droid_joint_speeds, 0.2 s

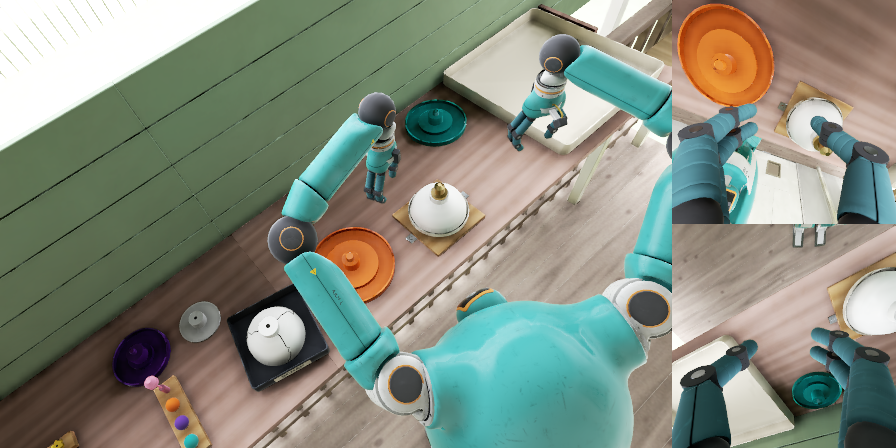R joints 120 70 -79 84 114 -106 -47, 476 -256 1203, 1 0 -100, 0 100 0, 59, tips 0 -39 146, 12 38 147, -12 37 147. L joints 123 53 -78 80 -64 103 14, 475 114 1199, 0 0 -100, 73 -68 0, 59, tips 0 39 145, 12 -38 146, -12 -37 146. Torso joints 474. Base. Camera -166 259 2051, 56 0 -83, -24 -96 -16

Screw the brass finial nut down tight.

[0.00, 0.01, 0.00, 0.00, 0.00, 0.00, 0.00, 0.53, 0.000, 0.000, 0.000, 0.000, 0.000, 0.000, 0.000, 0.000, 0.000, -0.02, 0.14, 0.02, 0.07, -0.01, 0.04, -0.07, 0.53, 0.000, 0.000, 0.000, 0.000, 0.000, 0.000, 0.000, 0.000, 0.000, 0.000, 0.000, 0.000, 0.00]
